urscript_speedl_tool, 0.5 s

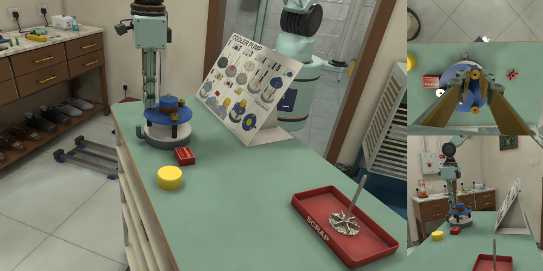R -136 367 827, 0 100 0, -27 0 96, 22. Camera 499, 4 50 86, 100 -8 0

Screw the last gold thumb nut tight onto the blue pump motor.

speedl(in_tool([-0.001, 0.000, 0.000, -0.01, -0.01, 0.77]), a=5)
rq_move(202)
